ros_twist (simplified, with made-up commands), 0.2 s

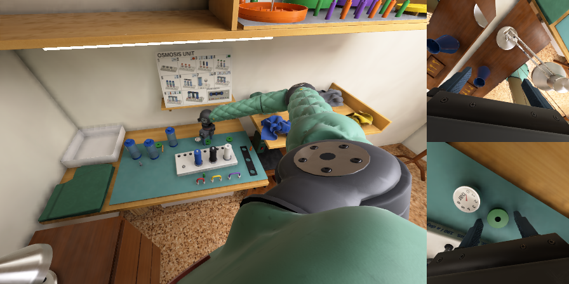R 711 -552 33, 0 0 -100, 16 -99 0, 67. L 471 494 514, 0 0 -100, 0 -100 0, 110. Base. Head -43 46. Camera 119 -55 835, 50 -47 -73, -68 -73 0

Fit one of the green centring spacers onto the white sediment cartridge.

right_twist: {linear: {x: -0.001, y: 0.001, z: -0.027}, angular: {x: 0.00, y: 0.00, z: 0.00}}
right_gripper: {position: 0.067}
left_twist: {linear: {x: 0.000, y: 0.000, z: 0.000}, angular: {x: 0.00, y: 0.00, z: 0.00}}
left_gripper: {position: 0.110}
cmd_vel: {linear: {x: 0.000, y: 0.000}, angular: {z: 0.00}}
head: {pan: 0.00, tilt: 0.00}
